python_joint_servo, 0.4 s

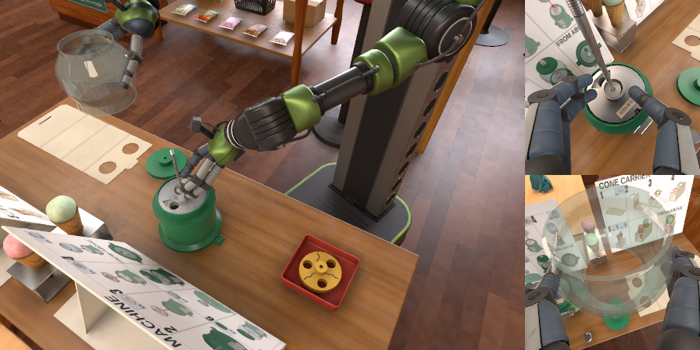R joints 15 7 99 57 -75 51, 671 -249 1107, 82 5 -57, 6 -100 0, 126, tips 0 -77 143, 12 77 145, -12 74 146. L joints -16 16 63 50 -58 31, 657 -29 935, 71 -27 -64, -51 -83 -22, 44, tips 0 30 145, 12 -34 147, -12 -28 149. Torso joints 806. Base. Camera 873 438 1502, -45 -49 -75, -74 67 0
right.servo_j([0.258, 0.122, 1.724, 0.988, -1.302, 0.885])
right.gripper.move(0.126)
right.move_thumb(0.000, -0.077, 0.143)
right.move_index(0.012, 0.077, 0.145)
right.move_middle(-0.012, 0.074, 0.146)
left.servo_j([-0.280, 0.280, 1.101, 0.875, -1.015, 0.543])
left.gripper.move(0.044)
left.move_thumb(0.000, 0.030, 0.145)
left.move_index(0.012, -0.034, 0.147)
left.move_middle(-0.012, -0.028, 0.149)
torso.move(0.806)
base.move(0.000, 0.000, 0.000)

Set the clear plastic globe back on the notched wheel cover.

right.servo_j([0.128, 0.123, 1.742, 0.997, -1.344, 0.883])
right.gripper.move(0.121)
right.move_thumb(0.000, -0.033, 0.151)
right.move_index(0.012, 0.029, 0.153)
right.move_middle(-0.012, 0.038, 0.152)
left.servo_j([-0.191, 0.089, 1.554, 0.810, -1.212, 0.851])
left.move_thumb(0.000, 0.031, 0.145)
left.move_index(0.012, -0.030, 0.147)
left.move_middle(-0.012, -0.030, 0.147)
